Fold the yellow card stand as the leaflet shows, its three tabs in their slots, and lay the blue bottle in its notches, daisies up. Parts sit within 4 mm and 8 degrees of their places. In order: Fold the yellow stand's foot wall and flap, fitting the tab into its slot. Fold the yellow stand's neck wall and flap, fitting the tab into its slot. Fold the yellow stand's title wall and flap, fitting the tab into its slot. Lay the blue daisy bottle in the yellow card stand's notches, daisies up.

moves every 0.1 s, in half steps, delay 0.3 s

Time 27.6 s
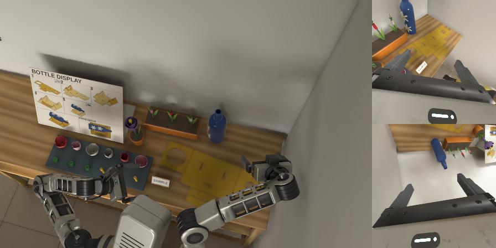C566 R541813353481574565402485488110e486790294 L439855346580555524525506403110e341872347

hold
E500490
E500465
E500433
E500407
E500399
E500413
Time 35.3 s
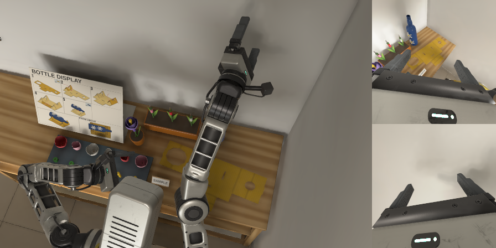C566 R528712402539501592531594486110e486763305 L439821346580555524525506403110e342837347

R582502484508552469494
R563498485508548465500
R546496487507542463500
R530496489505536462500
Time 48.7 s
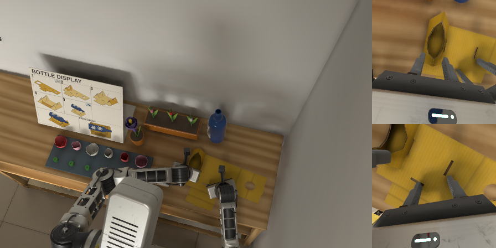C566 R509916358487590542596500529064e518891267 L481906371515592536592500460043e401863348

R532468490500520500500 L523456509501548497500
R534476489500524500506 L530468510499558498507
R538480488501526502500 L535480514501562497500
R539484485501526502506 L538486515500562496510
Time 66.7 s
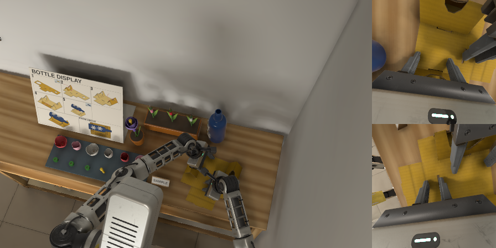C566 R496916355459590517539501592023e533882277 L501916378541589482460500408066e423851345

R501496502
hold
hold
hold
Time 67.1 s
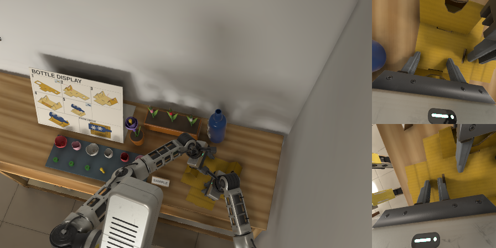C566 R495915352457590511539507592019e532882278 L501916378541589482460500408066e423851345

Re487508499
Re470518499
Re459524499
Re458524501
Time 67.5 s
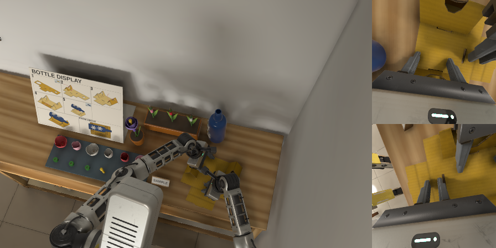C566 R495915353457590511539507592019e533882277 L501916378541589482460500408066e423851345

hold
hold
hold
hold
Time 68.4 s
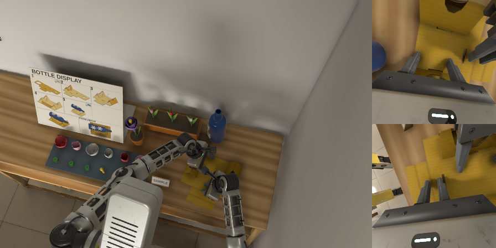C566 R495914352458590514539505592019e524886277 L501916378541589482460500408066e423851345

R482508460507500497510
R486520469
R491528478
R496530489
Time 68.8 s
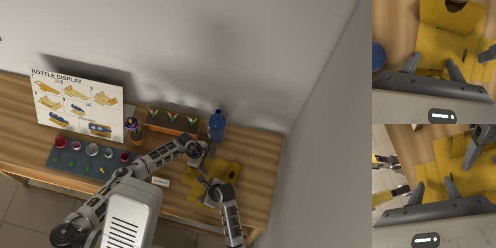C566 R492911345462590522540495592050e524888268 L501916378541589482460500408066e423851345

R500526500
R501516504500500500500
R503508507
R506508515
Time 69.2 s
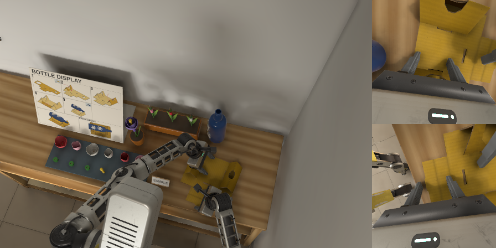C566 R490915340462590523540493591060e523889260 L501916378541589482460500408066e423851345

R510506520
R509504518
R506498515
R504488511
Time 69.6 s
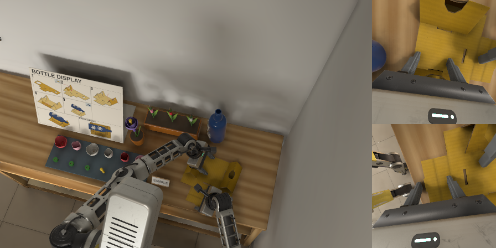C566 R490916341462590522540494592062e523889261 L501916378542589482460501408066e423851345

R504478511
R506470515
R507466519
R509464524
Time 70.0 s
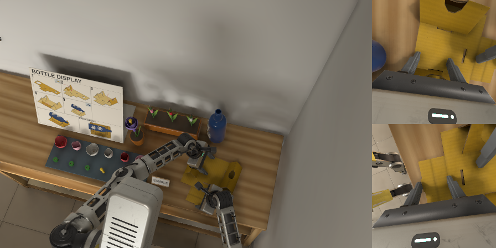C566 R491916342462590522539495592062e524889263 L501916378541589482460500408066e423851345

R511466528
R513472529
R511478530e497498527
R509488524
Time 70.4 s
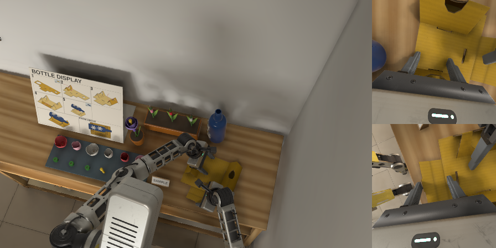C566 R492909343462590521539495592062e525888267 L501916378542589482460501408066e423851345

hold
R504504509
hold
hold
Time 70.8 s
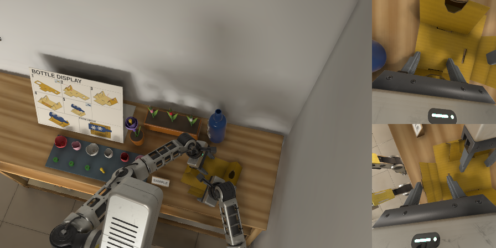C566 R493904347462590522539495592061e525887272 L501916378542589482460500408066e423851345

hold
R508494516
R513488527500500500492e513486523
R512494525498500501500e513486523 L497522499
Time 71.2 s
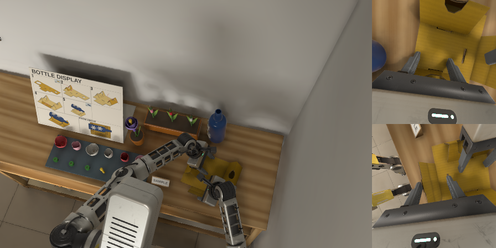C566 R493904348462590523540494592061e525887272 L501916378542589482460500408066e423851345

R508508514494500502475
R503520503493500503500 L498522501
R499524498493500503482
R497520493
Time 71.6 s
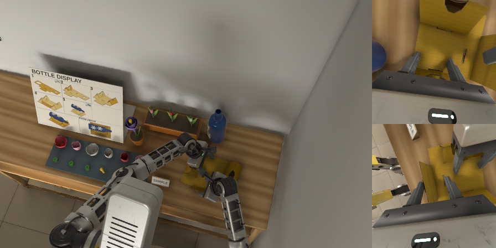C566 R495903351462590521539495592040e527885276 L501916378541589482460500408066e423851345

R496512491496500501495
R494510483489500506500e509496496
R491512478480500510500e520488503
R491522476473500513500e523486509
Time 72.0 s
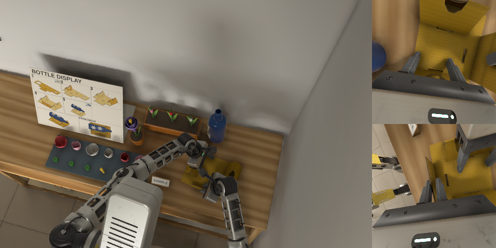C566 R494906350460590517539500592005e527886275 L501916378541589482460500408066e424851344

R491532476468500512500e519486510
R493546481470500511500e515488511
R496550491478500509504e514490508
R503534503507500495500e515494484
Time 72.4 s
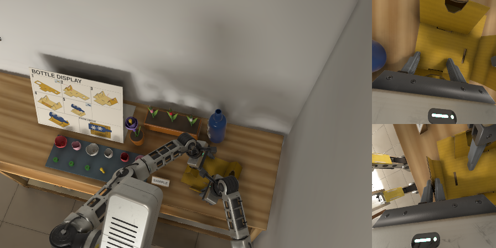C566 R492908345454589505539515591007e530884275 L501916378541589482460500408066e424851344

R508514514537500484523
R513508527546502480500
R516506537540502482523
R515504533524500489500
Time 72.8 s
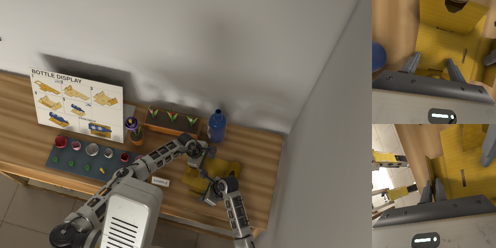C566 R491915343453588502539519590023e533881275 L501916378541589482460500408066e424851344

R512500525
R509494518502500499503
R504488509
R504482509
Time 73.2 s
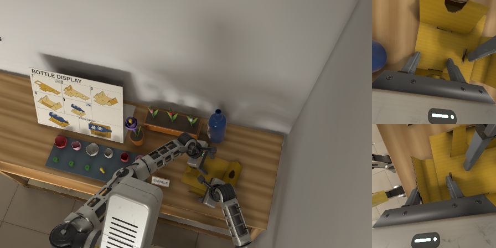C566 R494915349462590523540493592057e535882269 L501916378541589482460500408066e424850344

R507480512
R508482514
R509486518502500499500
R509490522509500496500
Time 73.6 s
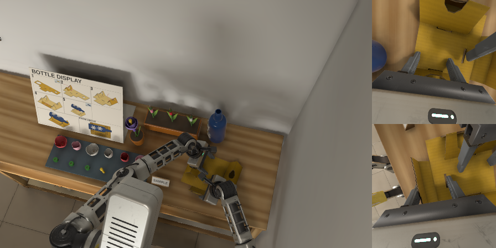C566 R495912351463590523540493592061e535881271 L501916378541589482460500408066e424850344

R511494524519500493500
R508500516515500494500
hold
hold
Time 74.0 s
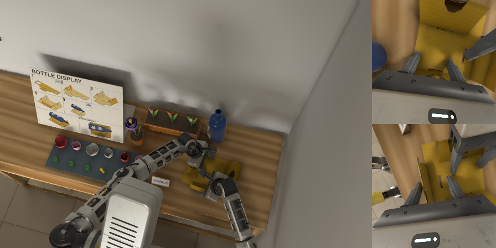C566 R496909355464589527539488591062e536880274 L501916378541589482460500408066e424850344

hold
R502504506e487512499
Re467524498
Re454532496
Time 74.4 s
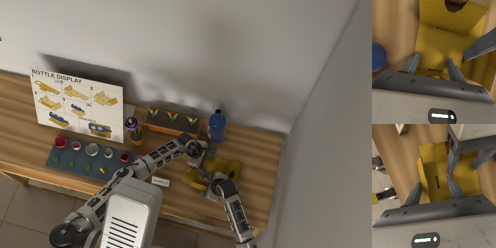C566 R497909356466589531539483591061e536880273 L501916378541589482460500408066e424850344

Re448532498
Re451528500
hold
hold
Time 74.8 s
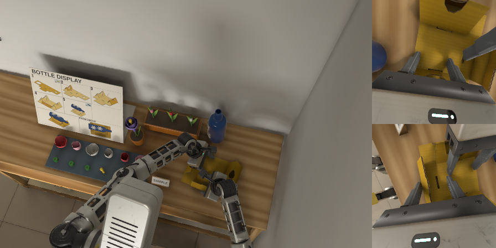C566 R497909356466589531539483591061e531884272 L501916378541589482460500408066e424851344

R504502505504502499500
R508502514517502494500
R514500525529500487496
R514502527533500485500
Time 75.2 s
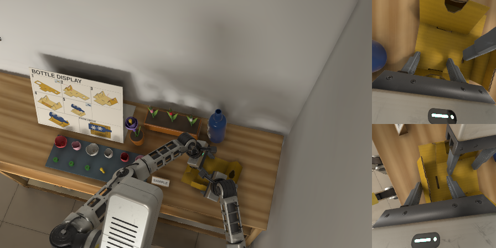C566 R497909356466589531539483591061e524887273 L501916378541589482460500408066e424851344

R513502523531502486489
R507504512524502489500
R502506506515500494489
R499506498
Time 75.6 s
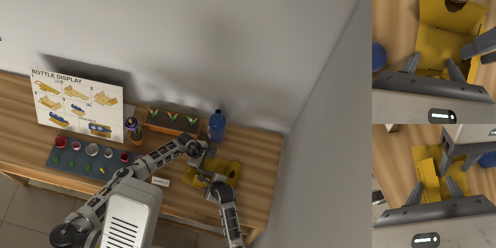C566 R498908359473584548537463585049e525888268 L501916378542589482460500408066e424851344

R497508493502500499494e491504486
R494508485
R493508481494500502500
R495518487478500509500
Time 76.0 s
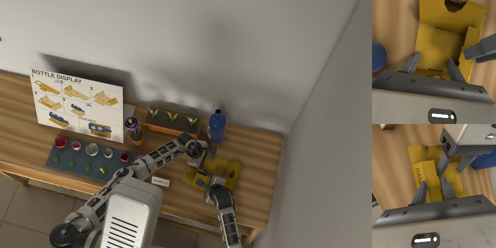C566 R499908360476580555536454581031e524889263 L501916378541589482460500408066e424851344

R497526493464500514497
R493524481466500513500
R486522469476500511497
R489524476484498508500
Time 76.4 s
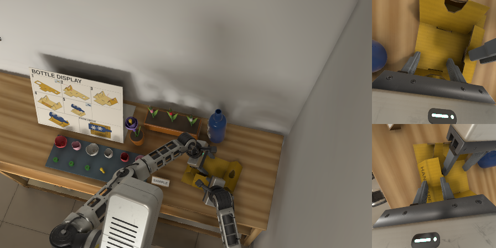C566 R497910357473584548538464585029e523889262 L501916378541589482460500408066e424850344

R497528493487498505500
R503530507484498504500
R507530519479500506500
R505532513464500514500
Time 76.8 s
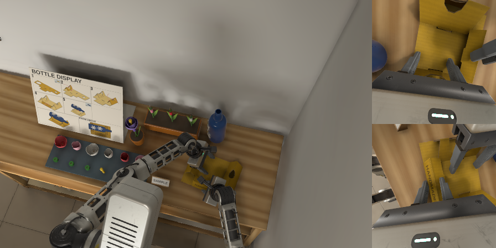C566 R496911354468587538539476589028e524888266 L501916378542589483460500408066e424850344

R502532506457500516493
R499534496464500512495
R494534485479500506491
R494532483e488510490
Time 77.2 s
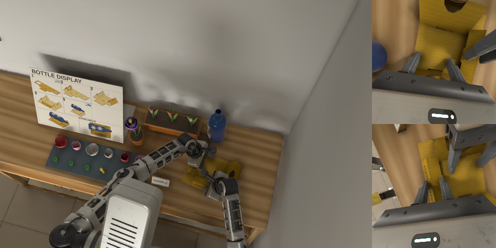C566 R497912356461589523540494592029e524887274 L501916378542589483460501408066e425850344

R491530482494500500491
R491528482
hold
hold
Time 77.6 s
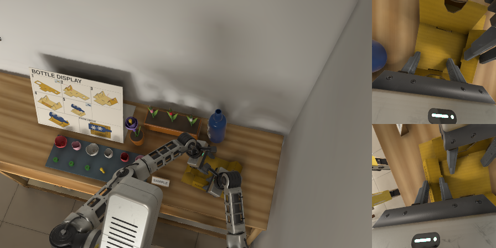C566 R497912356458589516540503592027e524886280 L501916378542589482460500408066e424850344

hold
hold
hold
hold
hold
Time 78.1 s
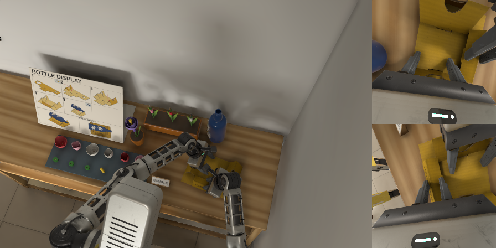C566 R497911356458589517541502591026e524886279 L501916378542589482460500408066e424850344

hold
hold
hold
R498508494505500496500
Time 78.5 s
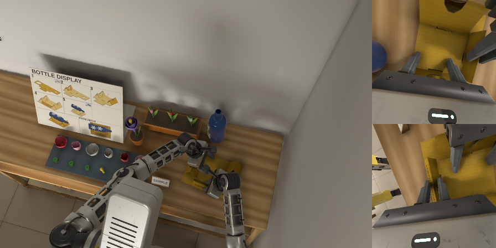C566 R497913355458590514540504591020e523886279 L501916378542589482460500408066e424850344

R498498494516500492504
R496496491522498490500
R495500487524498489500
R494510485520500490500
R496514489515500494500
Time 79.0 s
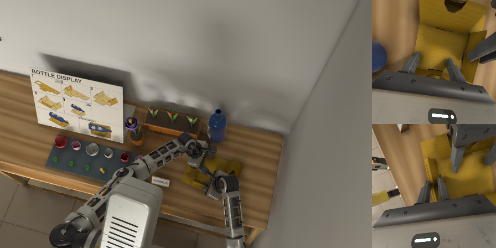C566 R496912354461590520540497591023e524887275 L501916378541589482460500408066e424851344

R497514493507500497500
hold
hold
hold
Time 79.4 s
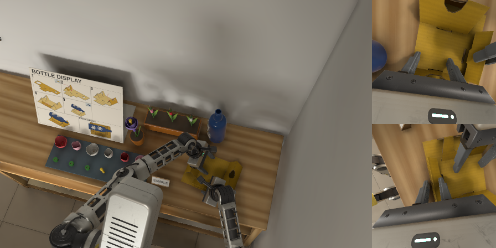C566 R495912352467588535539479590024e524889266 L501916378541589482460500408066e424850344

R500516500
R501520502494500502500
R501520504493500503500
R503516507493498503500
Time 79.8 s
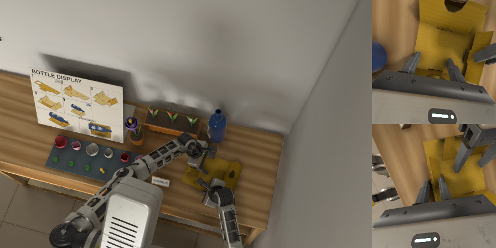C566 R495912352468587536539478589024e524889265 L501916378541589482460500408066e424850344

R504512509493498503500
R504508511494500502500
R503506507496500501497
R502506506498500501508
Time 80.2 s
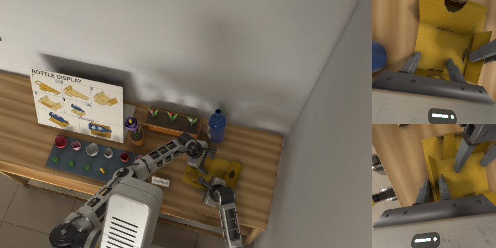C566 R496915353467588534539481590024e524889267 L501916378541589482460500408066e424850344

R503506507
hold
hold
hold
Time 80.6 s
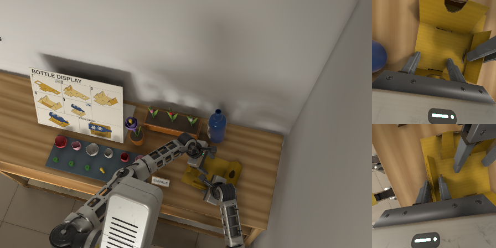C566 R496915354465589530539484591025e524888269 L501916378542589482460500408066e424850344

R506504515500500500509
R509502522494500502510
R510506522479502508500
R504510511467502515490
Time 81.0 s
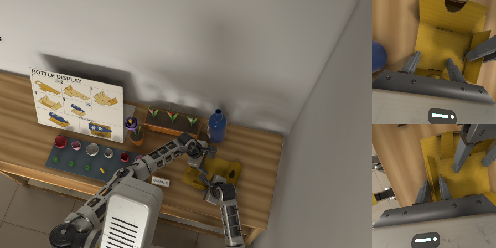C566 R496915354465589530539485591026e524888269 L501916378542589482460500408066e424850344

R501508502475502512490
R499502496489500504490
R496498495498500501490
R497496497502500499490
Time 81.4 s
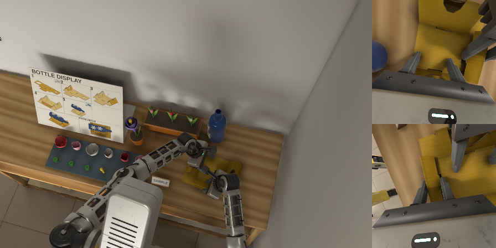C566 R497916355458590513539505592031e524886278 L501916379542589483460501408066e424850344

R497494499
hold
hold
hold
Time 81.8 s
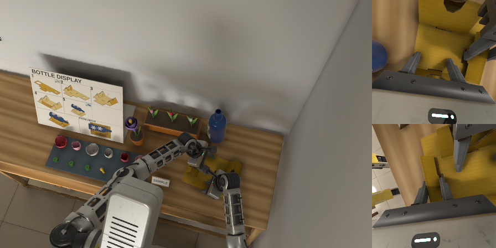C566 R496916354458590512539507592029e524886279 L501916379541589482460500408066e424850344

R502498506507500497504 L497526497
R504498509515500494510e495508482 L497530499
R504488511526500490500
R508482514533500485506
R508480516535500485500
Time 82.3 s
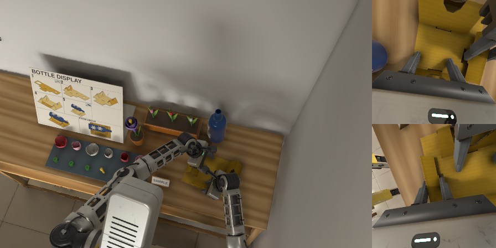C566 R496916354459590514539504592029e524886278 L501916379541589482460500408066e425850344

R507482512534500487500
R506486511530500489500 L497530497
R505494507522500491493
R502502499
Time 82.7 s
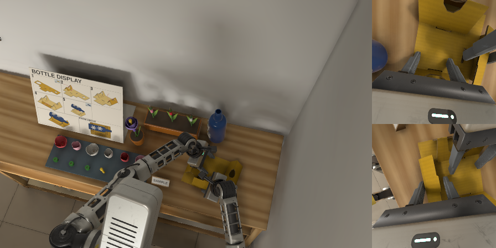C566 R497912356467588534538479590046e524888271 L502916379541589482460500408066e426850344

R499506492500500500483
R498510488491500504500
R497514486485500506495
R498518488481500507500
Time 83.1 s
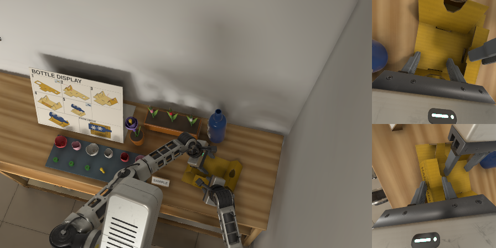C566 R497909356473583548536463585039e524889264 L502916379542589482460500408066e426850344

R496522491479500508500
R499522496481500507500
R501522502483500506500e491502521
R505518507485500506500
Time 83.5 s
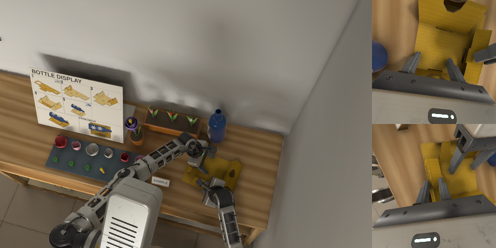C566 R496911354470586542538471588023e525888264 L502916379542589482460500408066e426850344

R506514511487500505500
R508510514487500505500
R506510515485500506503
R506508515487500505500
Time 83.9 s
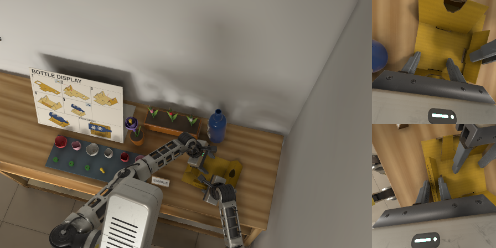C566 R496913354466588532539482590023e524888269 L502916379542589482460500408066e426850344

R504508511491500504500
hold
hold
hold
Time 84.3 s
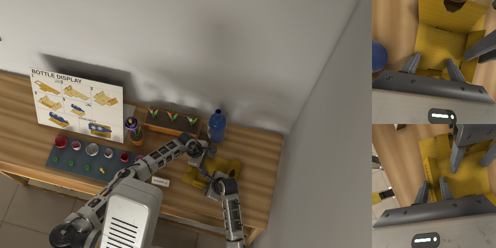C566 R497914356463590524539492592029e524887275 L502916379542589482460500408066e426850344

hold
R502506506496500501496
R504508505493500503490
R503508503
R504508505496502501500
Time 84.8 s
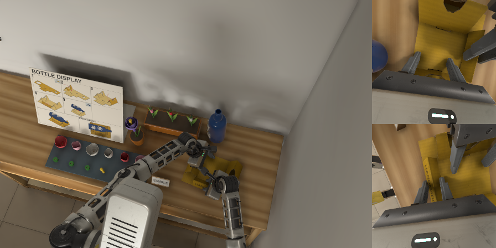C566 R497914356462590522539494592029e524887276 L502916379542589482460500408066e426850344

hold
R504508505500500500494
R504508505500500500500
hold
